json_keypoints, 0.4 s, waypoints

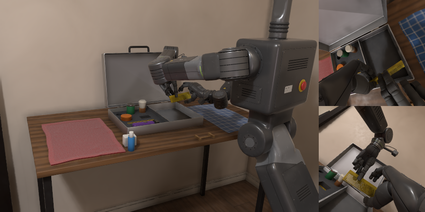R 487 -38 160, 82 5 -58, 58 3 82, 52, tips 15 13 125, 24 81 126, 6 80 125, -10 40 66, -21 39 60. L 506 9 162, -58 -4 -81, -81 -4 59, 1, tips 15 -39 125, 24 -55 125, 6 -56 125, -10 -42 56, -22 -42 51. Base. Camera -552 1003 560, 73 -61 -30, -63 -77 4
{"right": {"points": [389.4, -43.7, 229.7, 466.3, -39.0, 130.9, 508.1, -36.8, 190.0], "thumb": [14.9, 12.8, 124.6], "index": [24.2, 80.6, 125.9], "middle": [6.4, 79.9, 125.5], "ring": [-9.6, 39.9, 65.5], "little": [-21.0, 39.1, 59.5]}, "left": {"points": [575.9, 13.8, 259.5, 497.2, 8.4, 168.3, 514.3, 9.3, 156.0], "thumb": [15.0, -39.4, 124.6], "index": [24.3, -55.4, 125.3], "middle": [6.2, -55.5, 125.5], "ring": [-10.0, -42.5, 56.1], "little": [-22.0, -42.4, 50.9]}, "base": [0.0, 0.0, 0.000]}

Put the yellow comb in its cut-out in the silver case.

{"right": {"points": [360.5, -50.8, 249.9, 437.5, -46.1, 151.2, 479.1, -44.0, 210.0], "thumb": [14.7, 12.8, 124.6], "index": [24.2, 80.8, 125.9], "middle": [6.3, 80.0, 125.4], "ring": [-9.7, 40.7, 65.2], "little": [-20.7, 39.1, 59.7]}, "left": {"points": [575.6, 13.6, 259.7, 497.5, 8.4, 168.1, 513.7, 9.3, 156.5], "thumb": [16.5, -54.5, 118.8], "index": [22.3, -48.1, 122.6], "middle": [5.7, -47.8, 121.8], "ring": [-9.5, -41.2, 57.1], "little": [-21.6, -42.4, 50.8]}, "base": [0.8, 0.2, 0.000]}
